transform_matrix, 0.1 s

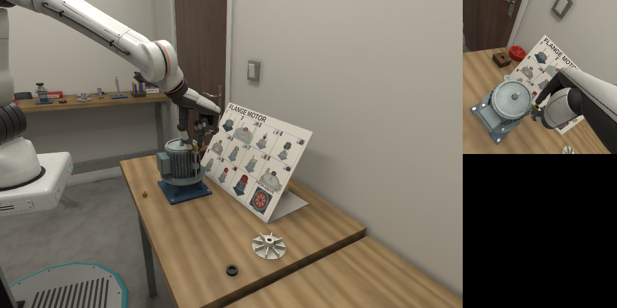R 611 -118 196, 0 1 -100, 87 50 1, 8, tips 21 45 177, 23 85 178, 9 63 99, -14 58 88, -31 58 79. Base. Camera 459 -889 512, 30 86 -41, 95 -32 3
matrix: -0.501 0.865 0.005 0.611 0.865 0.501 0.010 -0.118 0.007 0.009 -1.000 0.196; gripper: 0.008; thumb: 0.021 0.045 0.177; index: 0.023 0.085 0.178; middle: 0.009 0.063 0.099; ring: -0.014 0.058 0.088; little: -0.031 0.058 0.079
base: 0.000 0.000 0.000

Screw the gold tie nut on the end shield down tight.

matrix: -0.501 0.865 0.005 0.611 0.865 0.501 0.010 -0.118 0.006 0.009 -1.000 0.196; gripper: 0.002; thumb: 0.007 0.051 0.177; index: 0.036 0.080 0.178; little: -0.030 0.058 0.079
